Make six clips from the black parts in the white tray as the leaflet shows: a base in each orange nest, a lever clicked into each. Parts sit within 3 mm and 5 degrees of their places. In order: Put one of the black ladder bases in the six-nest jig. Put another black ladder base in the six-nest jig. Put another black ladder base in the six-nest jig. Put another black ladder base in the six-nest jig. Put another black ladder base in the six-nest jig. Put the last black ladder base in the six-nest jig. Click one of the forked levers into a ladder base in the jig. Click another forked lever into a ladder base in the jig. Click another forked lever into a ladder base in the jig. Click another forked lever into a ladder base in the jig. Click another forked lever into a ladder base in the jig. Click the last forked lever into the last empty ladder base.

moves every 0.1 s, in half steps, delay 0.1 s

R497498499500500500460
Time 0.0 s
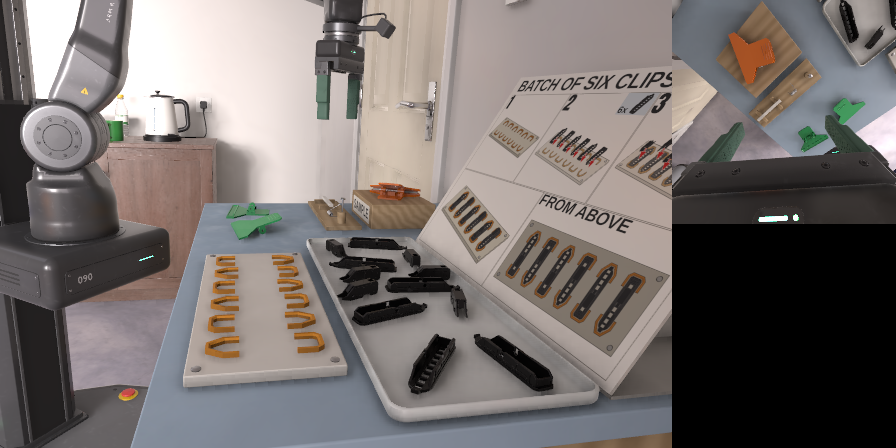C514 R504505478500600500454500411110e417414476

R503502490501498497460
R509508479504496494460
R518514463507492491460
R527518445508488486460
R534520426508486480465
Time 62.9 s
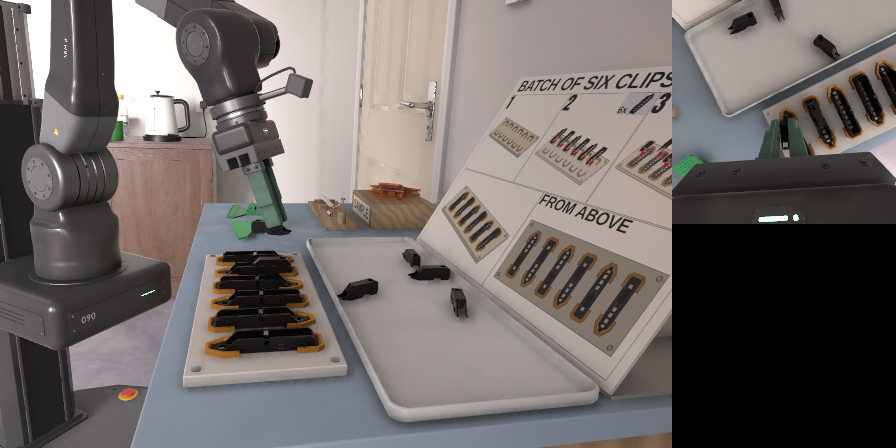C514 R483538402534594495487500401010e406429456

R474512488500462500500
R483514494498476501500
R490510497499488503500
hold
R500500500500500500500
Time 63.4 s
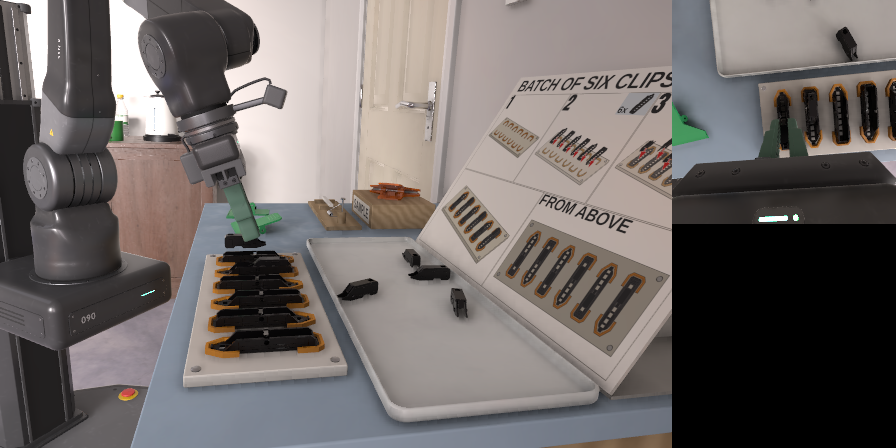C514 R476541399533594506518500402010e407430452

hold
hold
hold
R499504503
R499510503
R501510502
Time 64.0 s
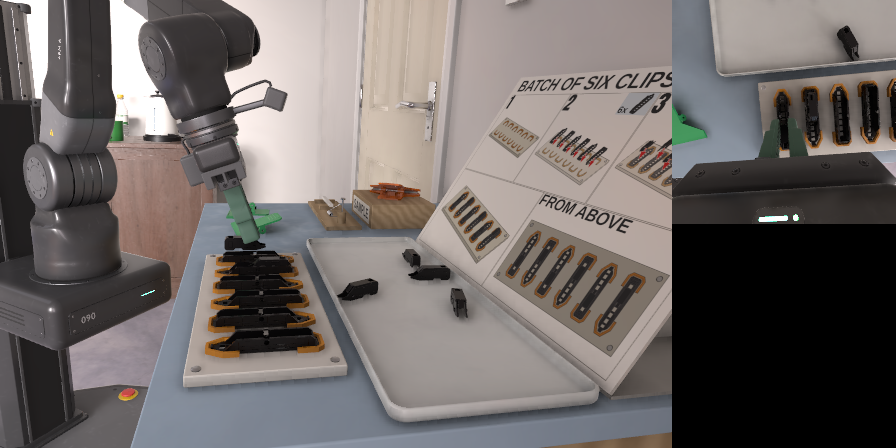C514 R476542399533594506518500402010e407430451

R501508502
R499504503
R499502503
R499502503
R499502503
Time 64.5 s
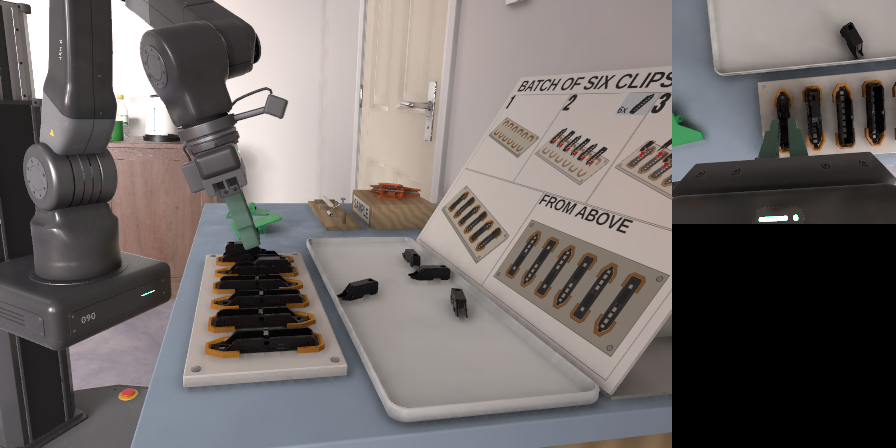C514 R476544400533594506518500402010e408431451

R499502503
R498504501
hold
hold
hold
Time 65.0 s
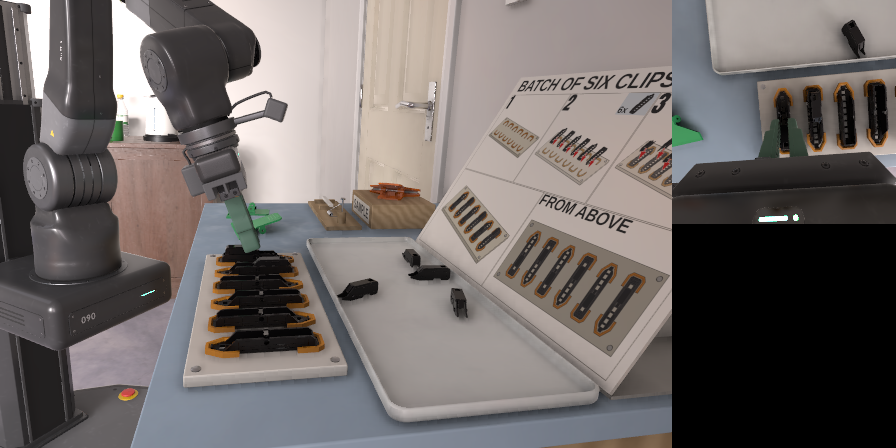C514 R476545400533594506518500402010e408431450

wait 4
R499508503
R499516503
R499518503
R499524503
R499524503
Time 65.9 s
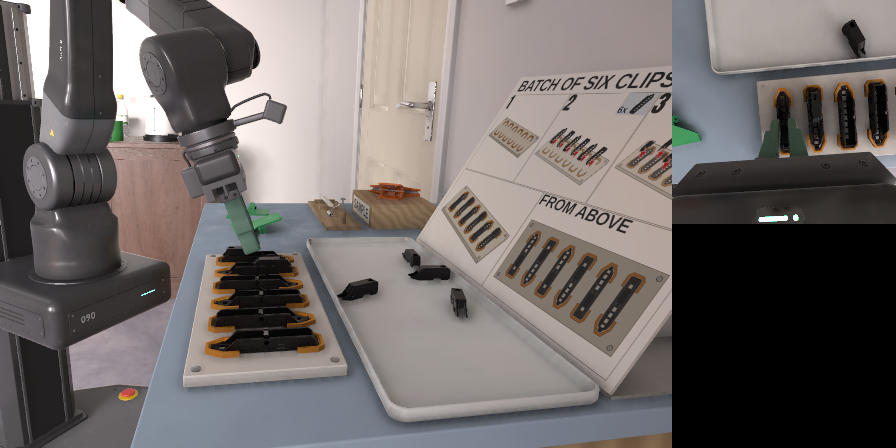C514 R476545399534594505518499402011e409431450

R499522503
R499516503
R499510503
R499506503
R499502503
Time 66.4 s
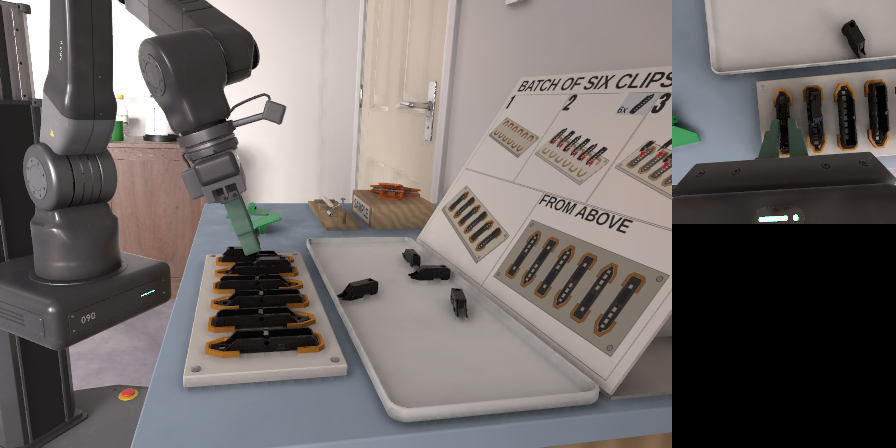C514 R476546399534594506518499402010e409431450

hold
hold
R499502503501500502513
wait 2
R499500503
R501492502
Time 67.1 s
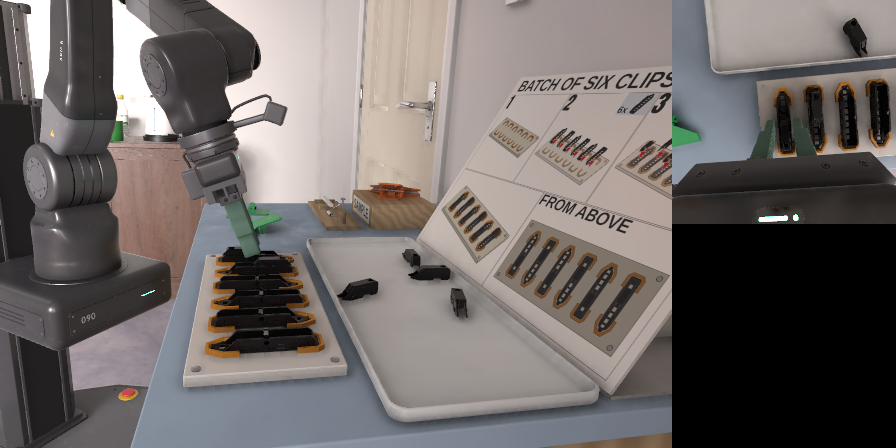C514 R476546400534594506518500402023e409431450

R503478501500496500500
R517472505499486503500
R540478509498468507500
R560486512495452510500
R574488515494440513500
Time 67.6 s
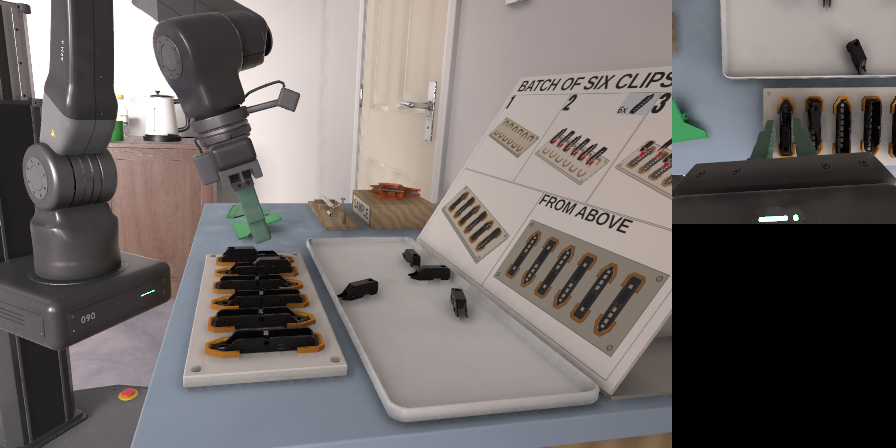C514 R481541401530595509530500405023e411431450

R582490519492432514500
R585496518490430512500
R585498518489430510500
R586500519488430509500
R584502520485430506500
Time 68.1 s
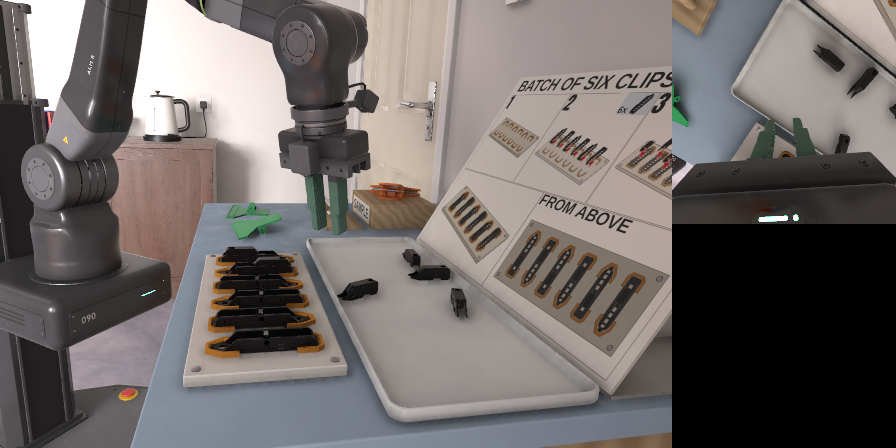C514 R504539405510599514581500441023e431440446

R583504518484430504500
R576508517485436501500
R565512514487446500500
R547512511491460499500
R527512505495476498500
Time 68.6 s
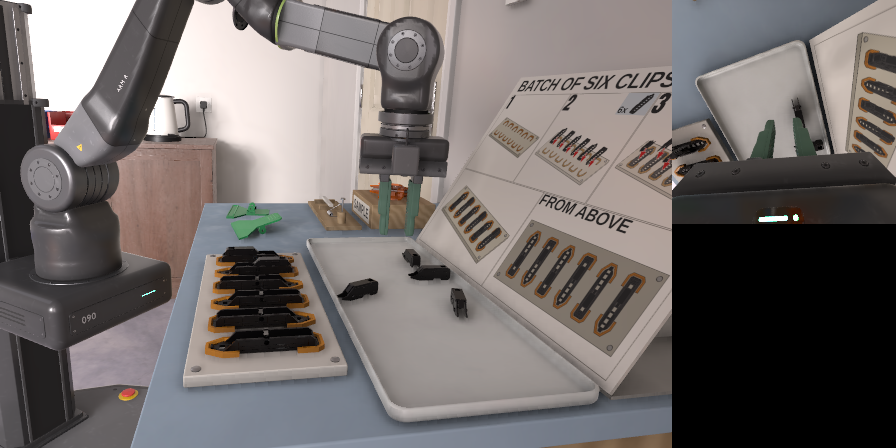C514 R526541409499600503600501500023e449450449

R513510501497488499500
hold
hold
hold
hold
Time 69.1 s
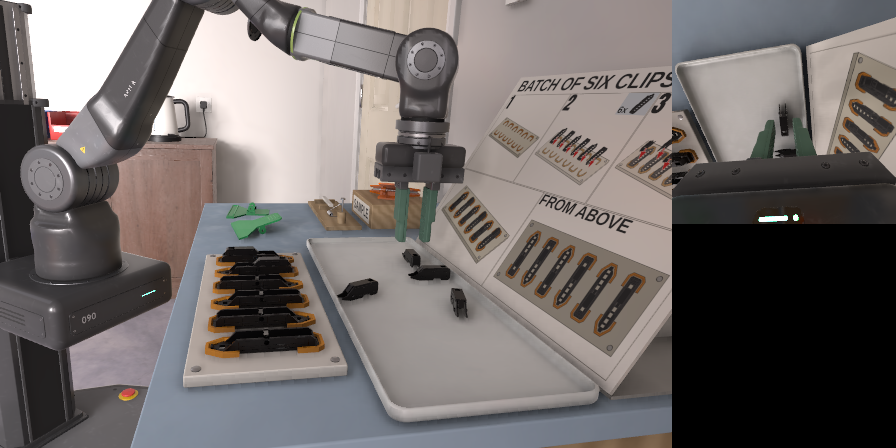C514 R530543410500600500599500512023e452453449

hold
hold
R497498499
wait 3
R498506501
R498514501499500498500
R496518501
R496518501
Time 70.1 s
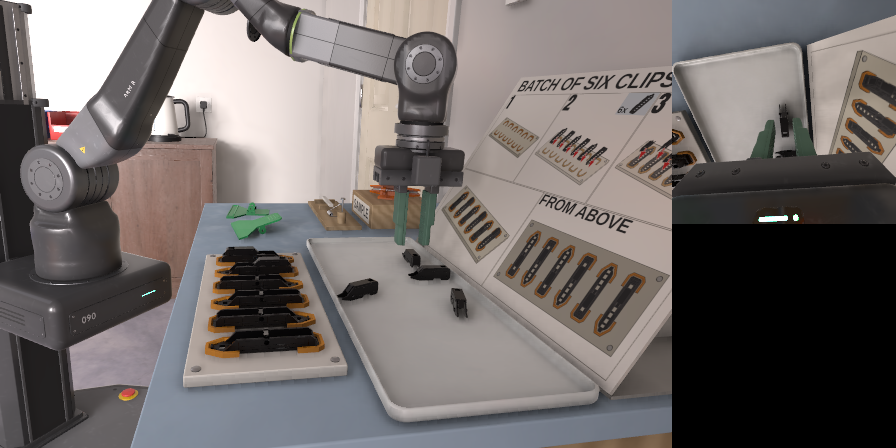C514 R530545410500600500599500512023e452453449

R498514501
R500508500
hold
hold
hold
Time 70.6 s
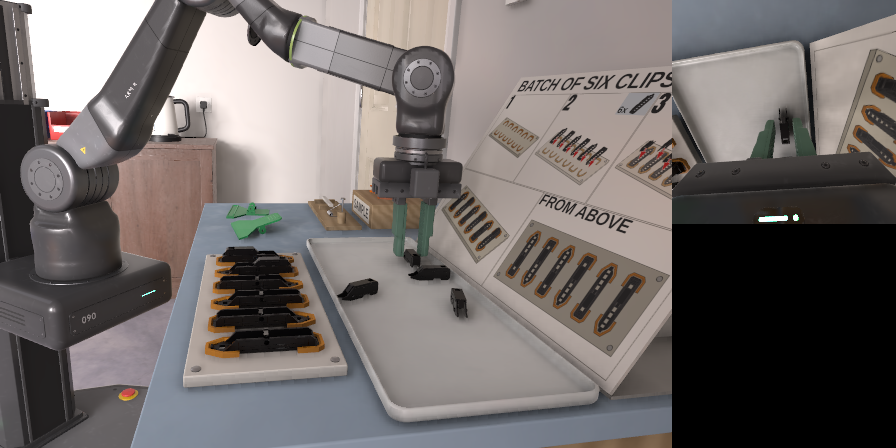C514 R530549410500600500599500512023e453454449

hold
R498498501500500500476
hold
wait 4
R497496499
R497482499
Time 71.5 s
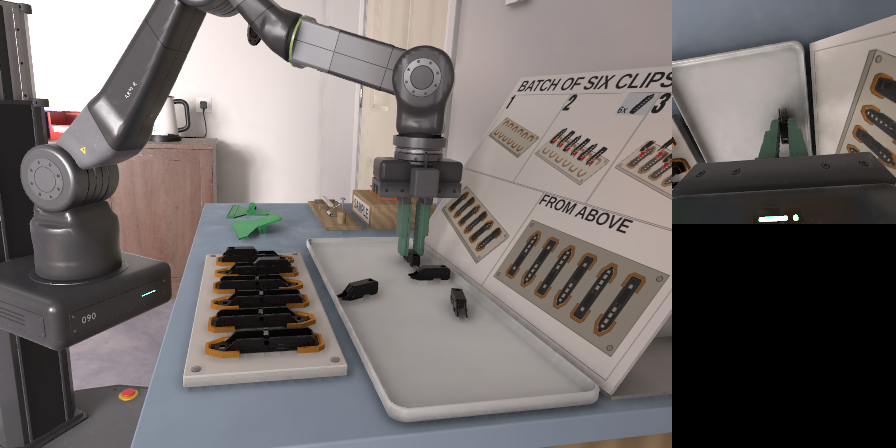C514 R530548410500600500599500512010e453454449

R495466498500504500500
R479460489500518500500
R459462475500534500500
R436468460500552500500
R420478451500566500500
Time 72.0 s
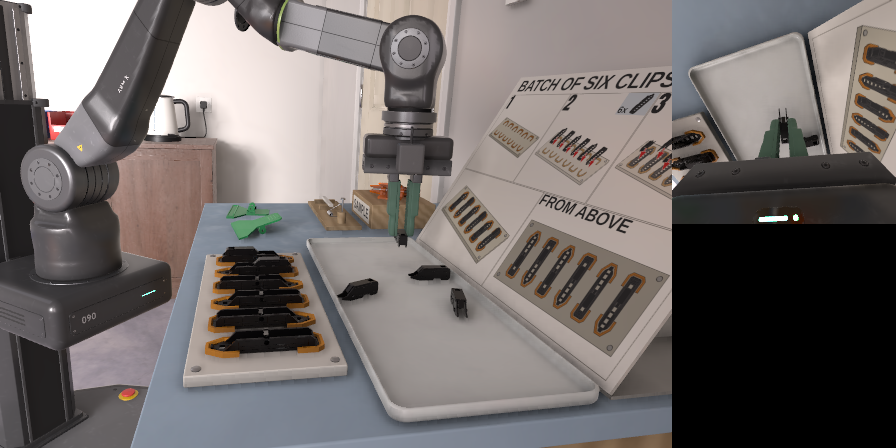C514 R524540406501600500600499493010e448450448

R413486444500572500500
R413490444501572502500
R413496444499572503500
R413500444498572501500
R416504446500572500500
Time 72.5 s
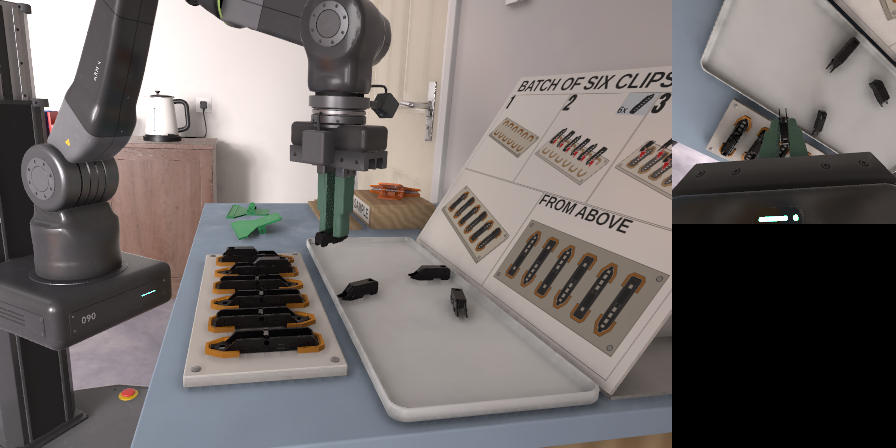C514 R500537391500600500572500431010e434442444

R417506448501572502500
R428510454501562502500
R439514463498550501500
R461516476498534501500
R479514489500518500500
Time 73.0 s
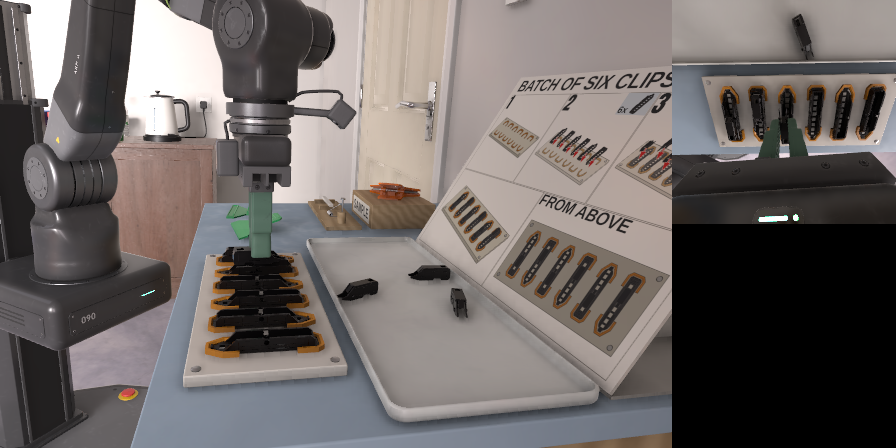C514 R480540378500600500522500403010e425439439

R490508497
hold
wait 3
R501498502
hold
hold
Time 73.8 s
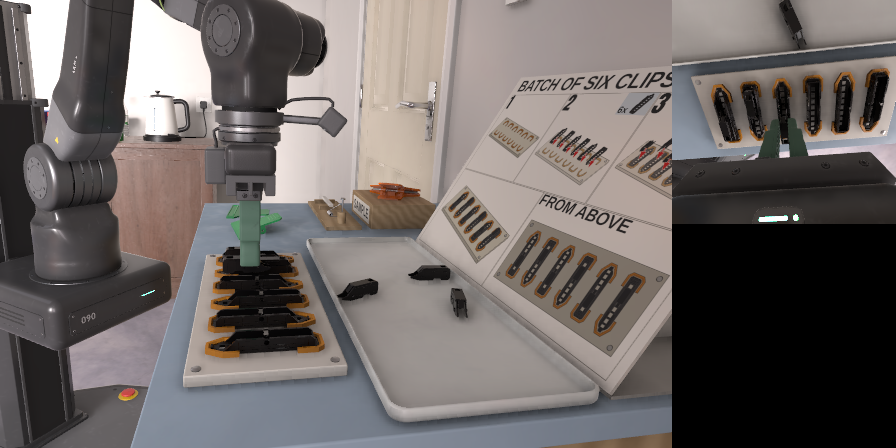C514 R479542377500600500518500402010e425439438

hold
R501504502
R501510504
R501512502
R500508500
hold
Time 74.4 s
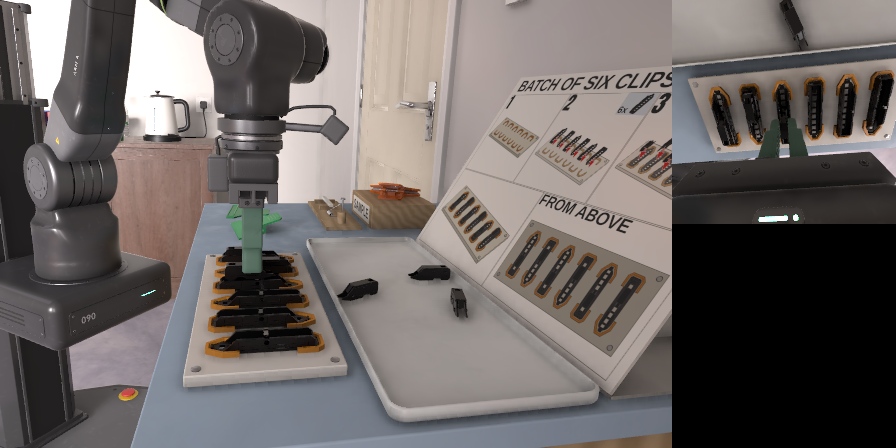C514 R480544377500600500518500402010e426440438

R500504500
R499502498
R497500499
R498502501
R500504504
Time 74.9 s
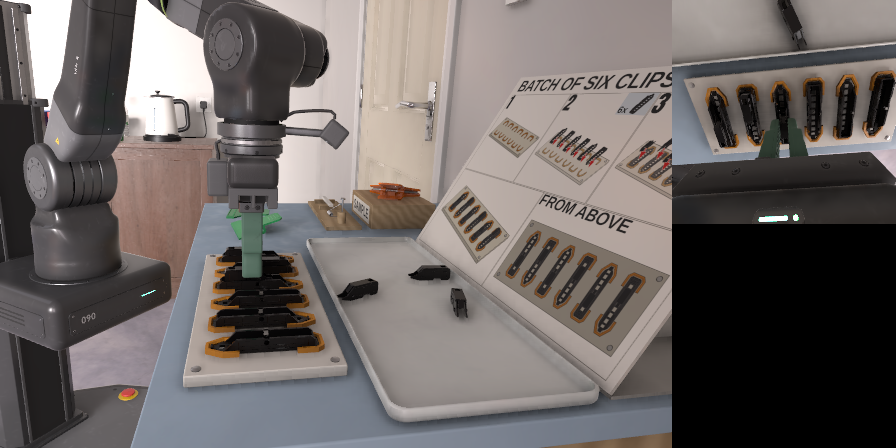C514 R480545377500600500518500402010e426440437

hold
hold
hold
R499506503
R499514503
R499518503
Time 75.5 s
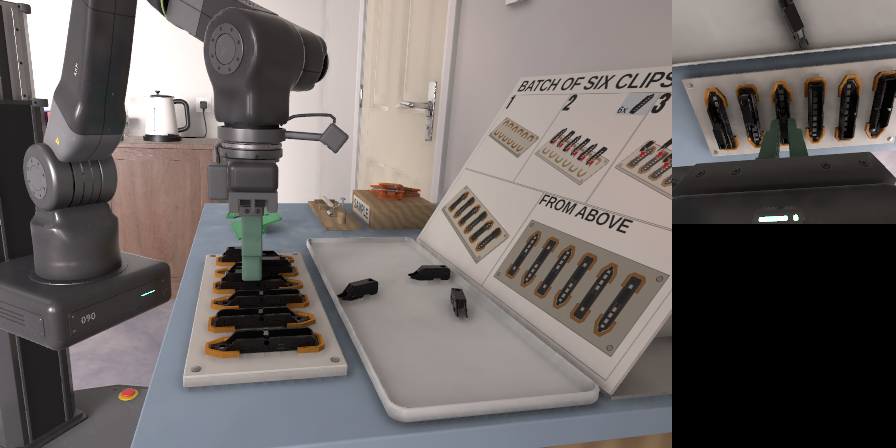C514 R479546377500600500518500402010e426440437

R499524503
hold
hold
R501516502
R501510502
R501506502
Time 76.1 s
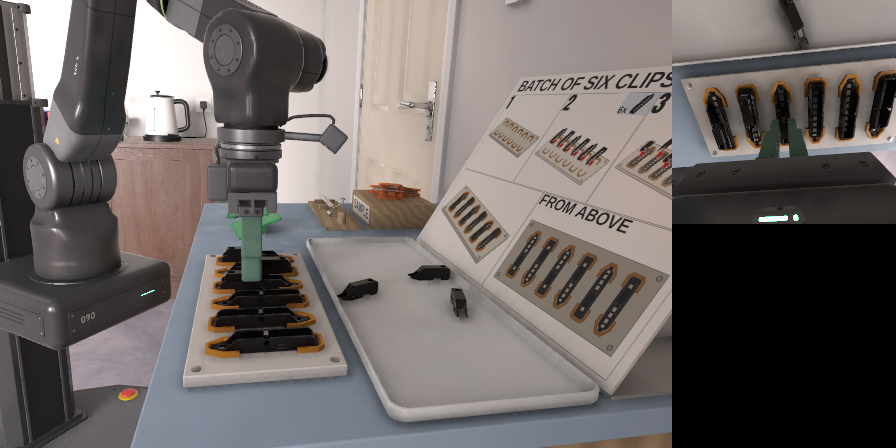C514 R479546377500600499518499402010e427440437

R501502502
R501502502500502500500
hold
R501502502500500500500
hold
R500498500
hold
R499500503
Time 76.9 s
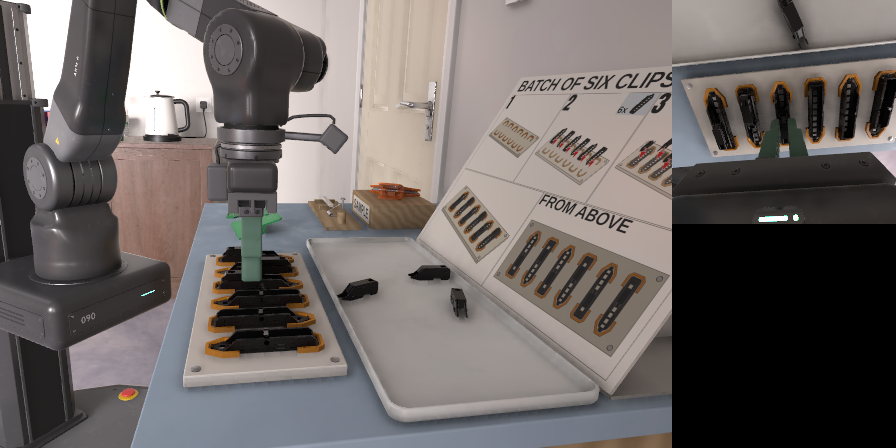C514 R479546377500600500517500402010e427440437

hold
R498498501
hold
hold
hold
R499500503500500500513
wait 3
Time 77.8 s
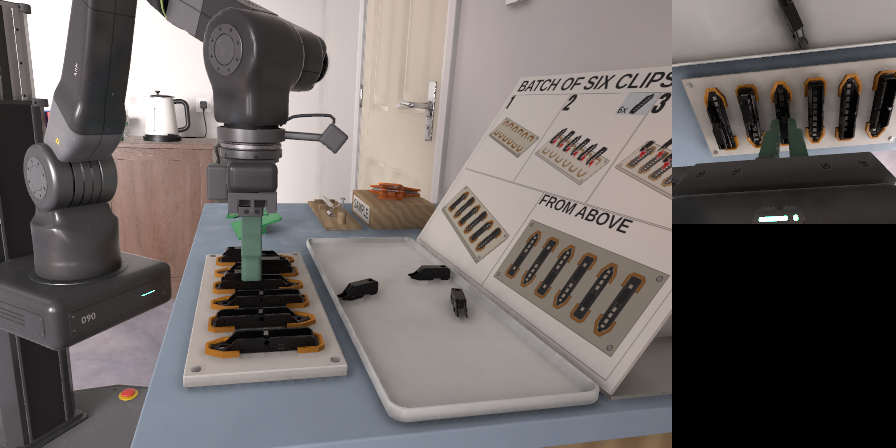C514 R479546377500600500517500402010e426440437

hold
R498498501
hold
R501490502
R505478502499500498500
R524472508501500491500
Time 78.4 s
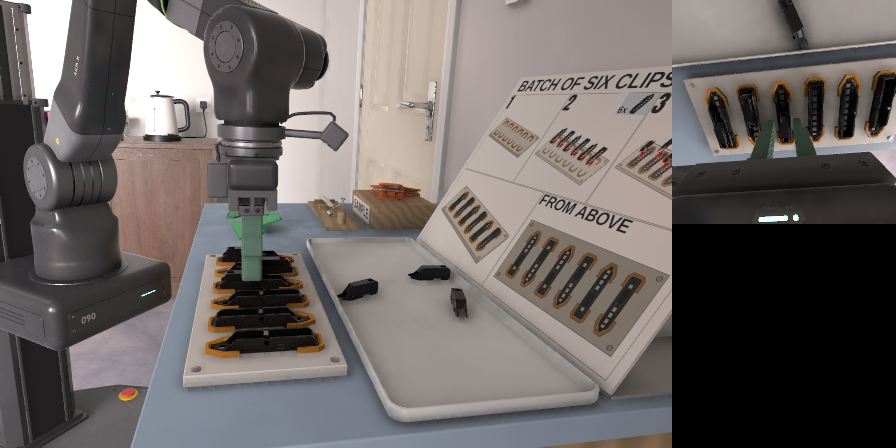C514 R480545377500600500517500402023e426440437

R549474518503502484500
R575480525504502475500
R596486529505502468500
R604490532506502464500
R609494535507502461500
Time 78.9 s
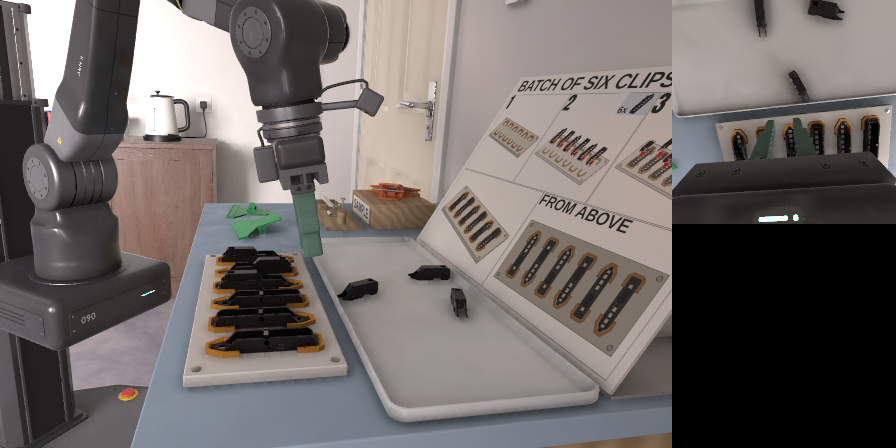C514 R499540383521598503516500401023e427440439

R609498535507502461500
R608502533505502462500
R594504529505502466500
R580506526504502471500
R556510518503500480500
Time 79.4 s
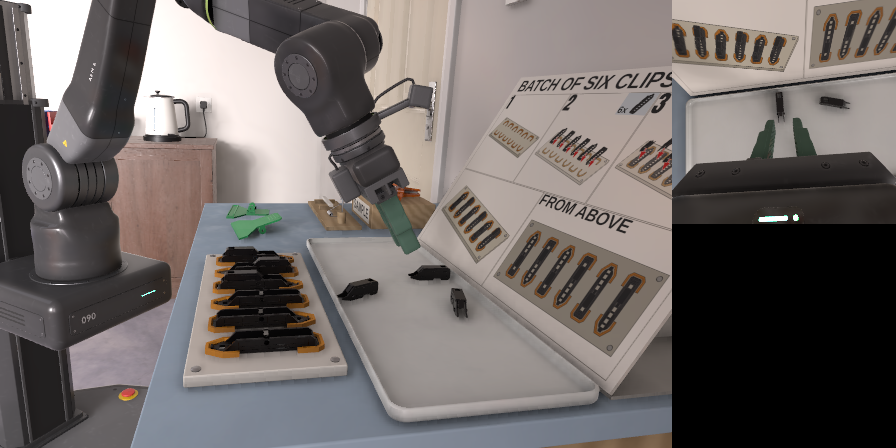C514 R527540391552585507514500401023e434443440

R532510512501500487500
R515506505
hold
hold
hold
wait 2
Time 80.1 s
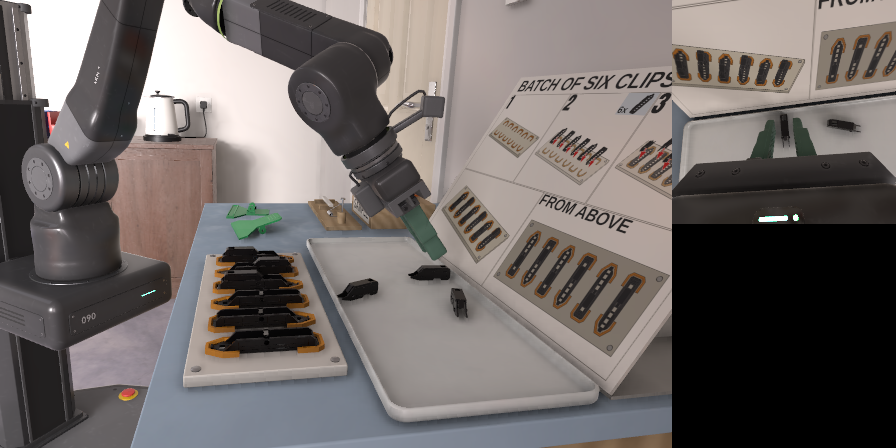C514 R534542393558581508514500401023e437445439

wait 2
R498506501501500497500
R498514501
R498518501
R499518503
R499514503
R498508501
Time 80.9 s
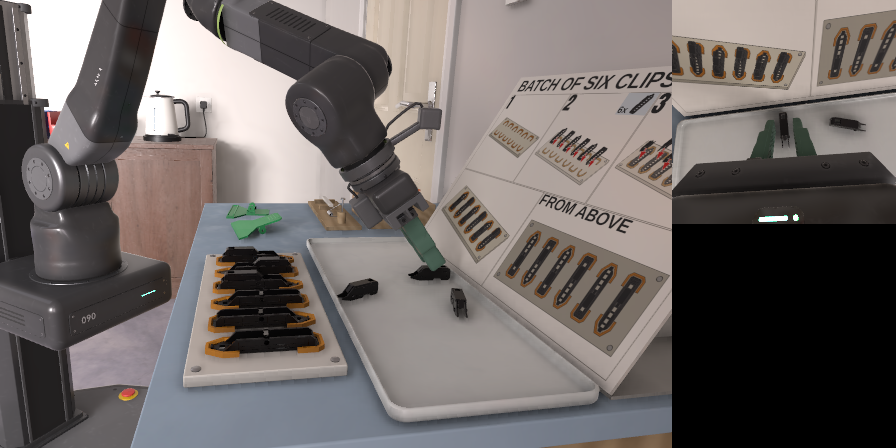C514 R534546393559580508513500401023e439446438

R498502501
hold
hold
R498498501500498500476
hold
hold
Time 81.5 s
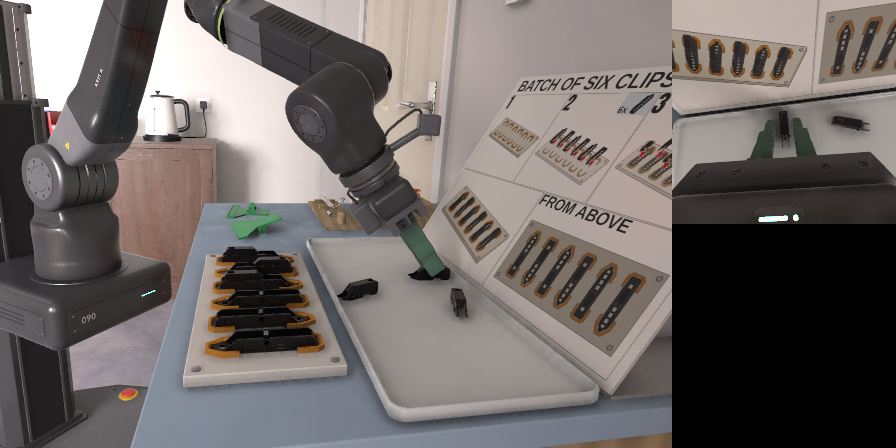C514 R534547393559580508514500401023e439447438

hold
hold
hold
R499492503
R499478503
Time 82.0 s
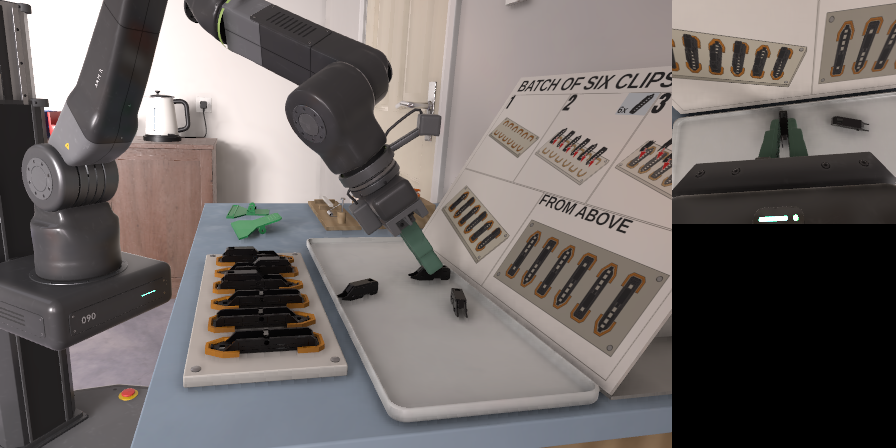C514 R534547393559580509514500401010e439447437

R492466496
R479466489
R460470478
R440478469
R425482459500498500500
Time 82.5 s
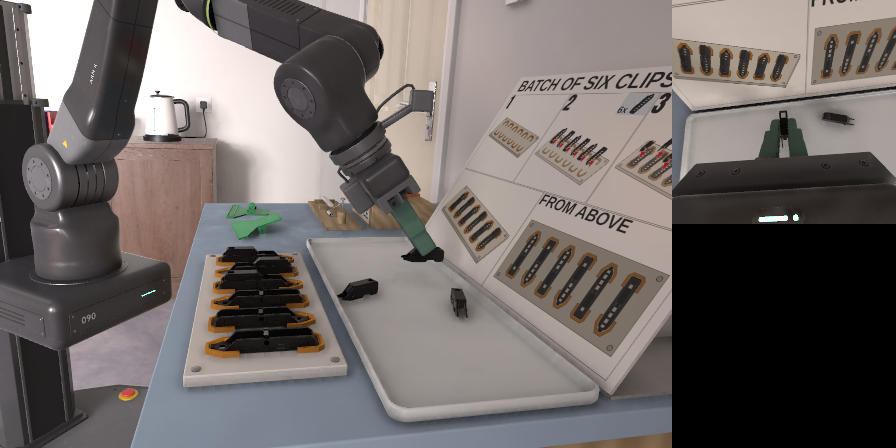C514 R529540391559580509514500401010e434444438

R417488454
R416494452
R414498453501498502500
R415500455
R418502456500498500500
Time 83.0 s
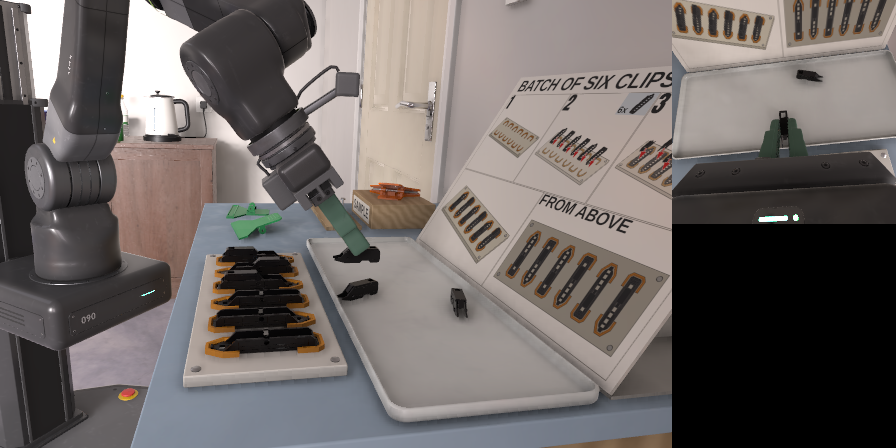C514 R507537378559580510516500401010e423440434

R425506459
R439508467500498500500
R458510477
R474510488
R488508496
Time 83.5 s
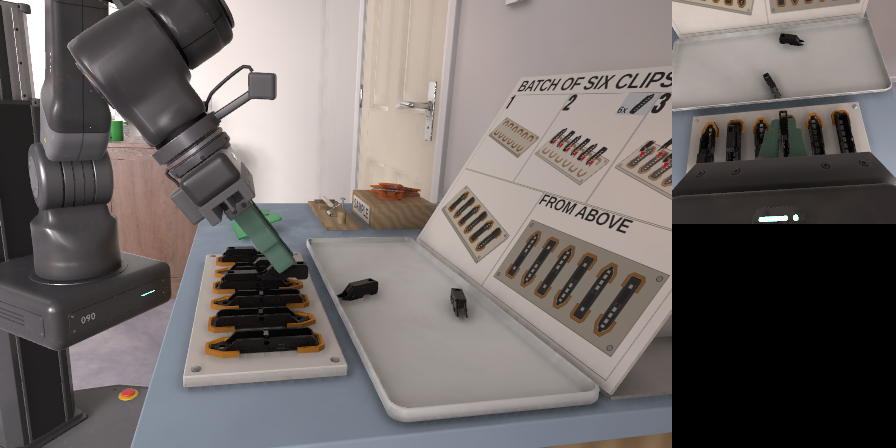C514 R489539368559580511517501402010e416439429

hold
R498500501
hold
hold
R498502501498500501500
R498508501
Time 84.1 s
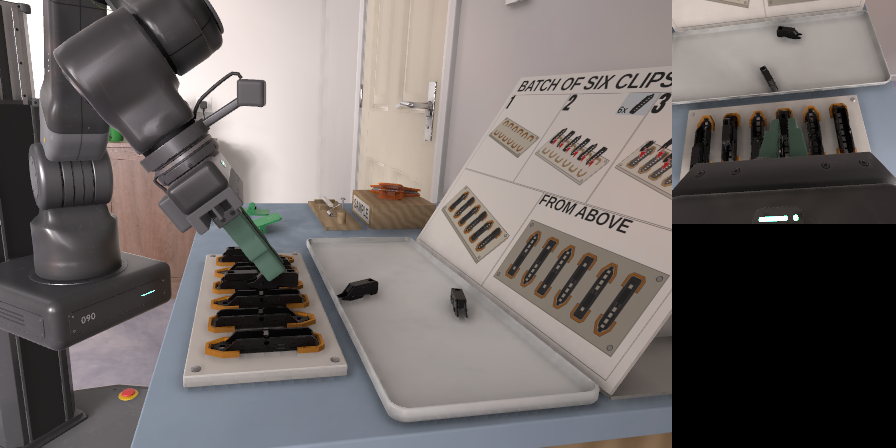C514 R487541367559580511517500402010e416439428

R500508500
R501506502
hold
R498502505
R498504505
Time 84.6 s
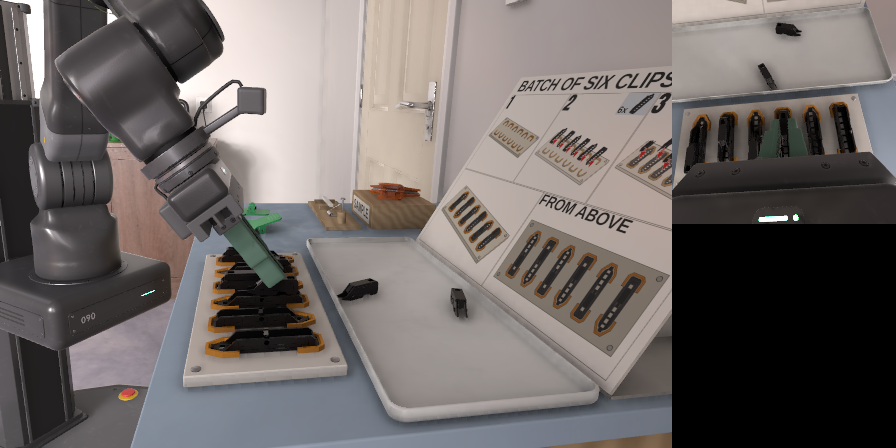C514 R487542367559580510517500402010e416440427

R498506505
R499504503
R500502500
hold
hold
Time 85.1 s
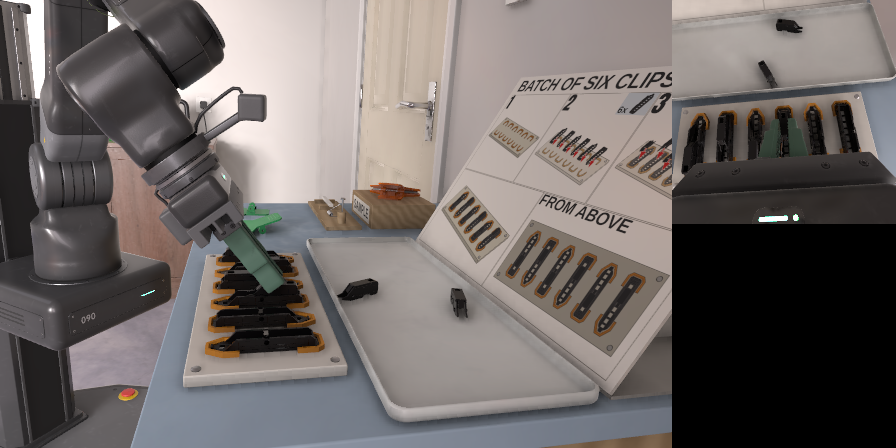C514 R487544367558580510517500402010e417440427

hold
R499498503
hold
R500498504
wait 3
R499506503
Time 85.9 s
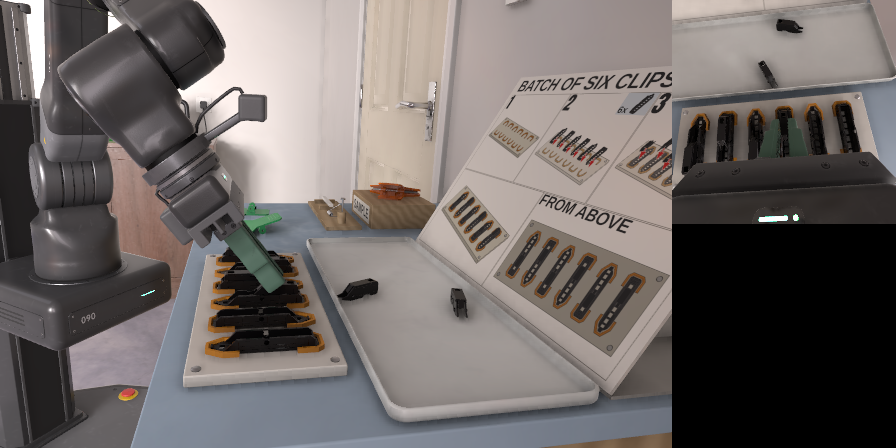C514 R487544367559580510517500402010e417440427

R499514503
R499518503
R499522503
R499522503
hold
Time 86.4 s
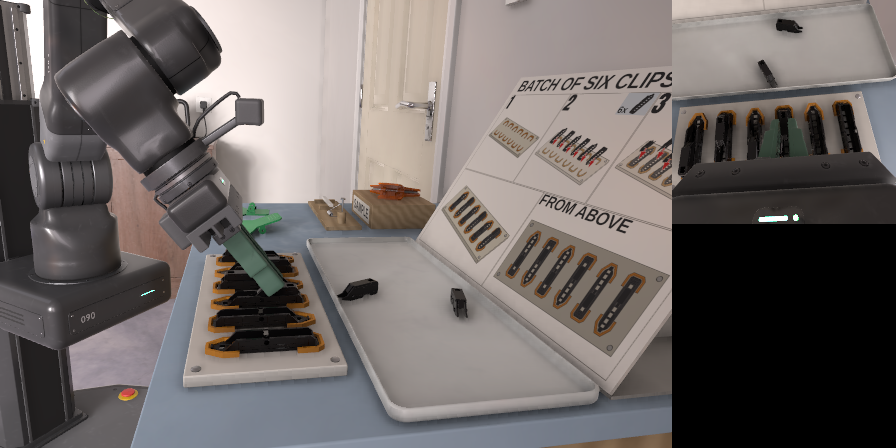C514 R487545367560580510517499402010e417440426

R501514504
R501508504
R500502504
R500500504
hold
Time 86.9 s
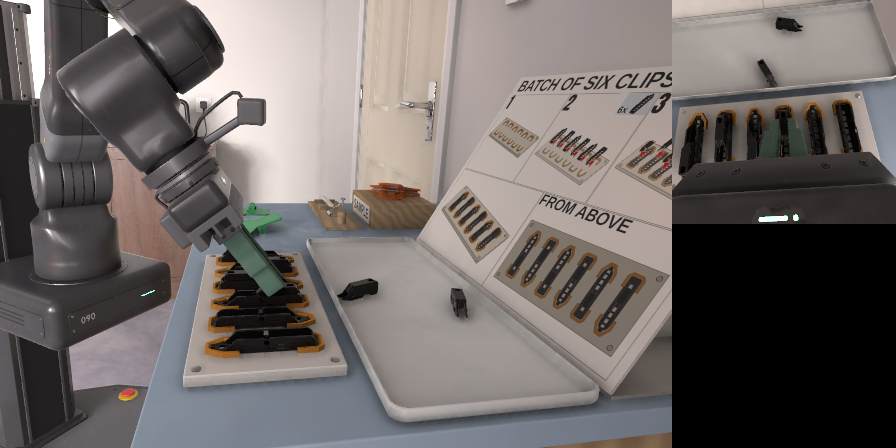C514 R487545367559580510517500402010e417440427

hold
R499498503500500500513
hold
hold
hold
R501492502
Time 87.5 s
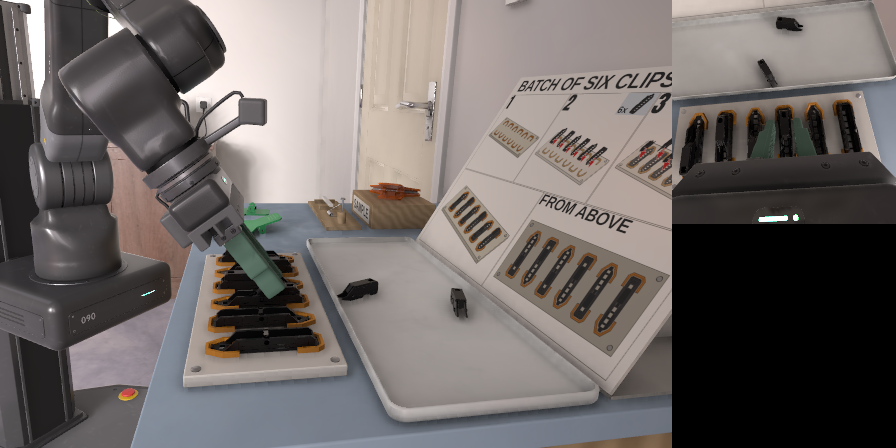C514 R487545367558581510517500402023e417440427

R503480503500498500500
R514472510500490500500
R534474517500480500500
R555482527500468500500
R573490535499460503500
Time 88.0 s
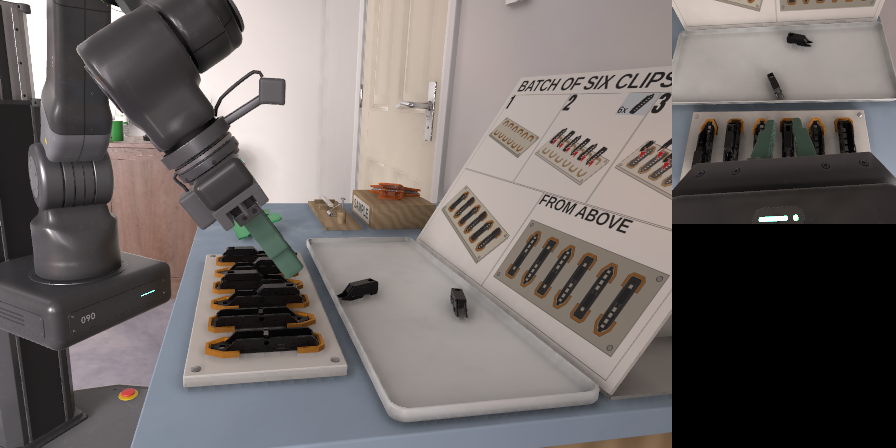C514 R493540370557581516528500404023e418440428

R573500537499458503500
R562506530500464500500
R542508521500474500500
R524510514500486500500
R512508508499494498500
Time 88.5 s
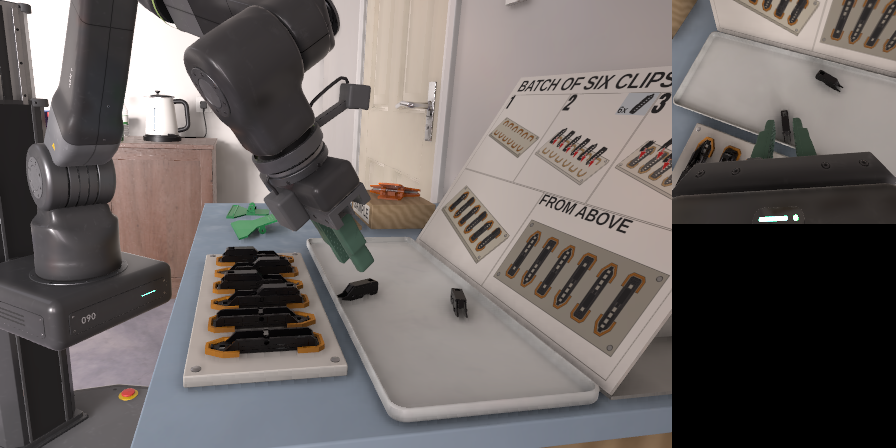C514 R509541377547582533557500418023e430448424

R503504503
hold
R498498501500500500500
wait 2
R499508503
R499516503
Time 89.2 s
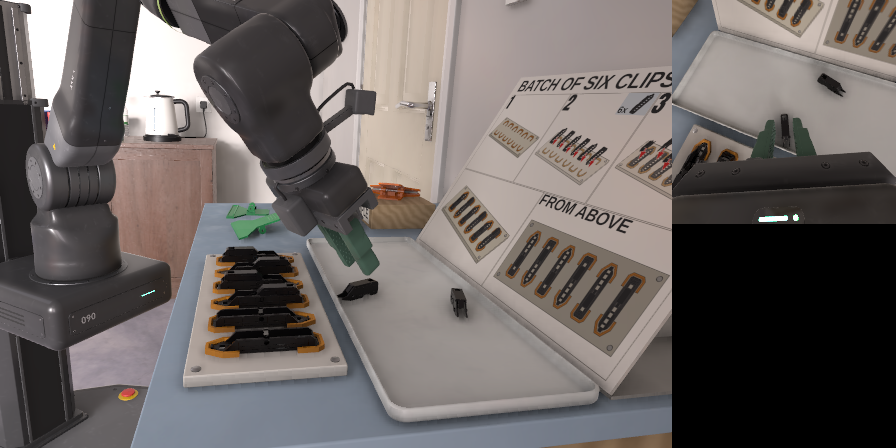C514 R510542378547581534558500419023e432449423

R500518500
R498516501
R499512503
R499506503
R499502503
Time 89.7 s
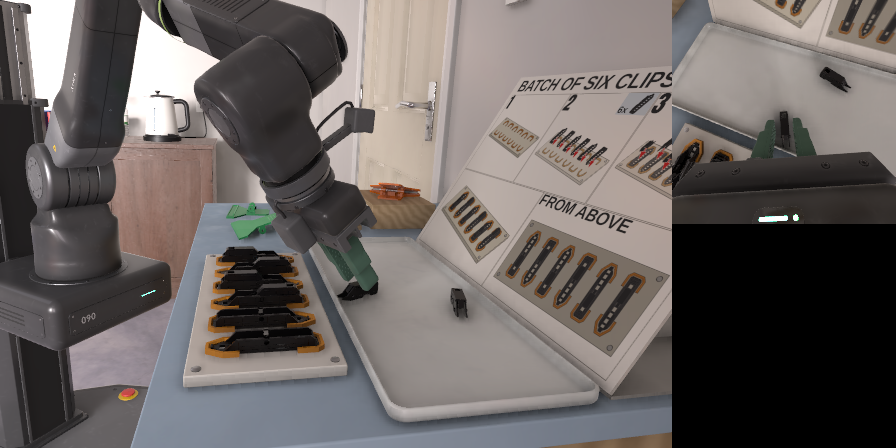C514 R510546378547581534558500419023e433450422

hold
hold
R500498500500500500477
hold
hold
hold
